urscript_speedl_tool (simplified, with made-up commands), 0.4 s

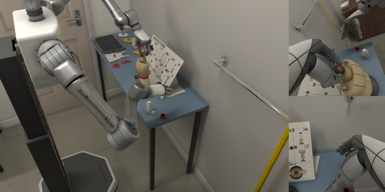R 73 928 1151, 8 76 65, 99 -15 6, 100, tips 9 -7 134, 24 109 135, 7 109 135, -11 110 131. L -20 799 1371, 0 100 0, -73 0 68, 19, tips 16 -32 134, 26 -69 135, 6 -66 134, -11 -46 60. Base. Camera 1916, -1 64 77, 100 1 0

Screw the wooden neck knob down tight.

right: speedl(in_tool([0.000, 0.000, 0.000, 0.00, 0.00, 0.00]), a=5)
right: rq_move(9)
right: set_thumb([0.000, 0.000, 0.000])
right: set_index([0.000, 0.000, 0.000])
right: set_middle([0.000, 0.000, 0.000])
right: set_ring([0.000, 0.000, 0.000])
left: speedl(in_tool([0.001, -0.003, 0.000, 0.00, 0.00, 1.20]), a=5)
left: rq_move(245)
left: set_thumb([0.000, 0.000, 0.000])
left: set_index([0.000, 0.000, 0.000])
left: set_middle([0.000, 0.000, 0.000])
left: set_ring([0.000, 0.000, 0.000])
set_base([0.000, 0.000, 0.000])
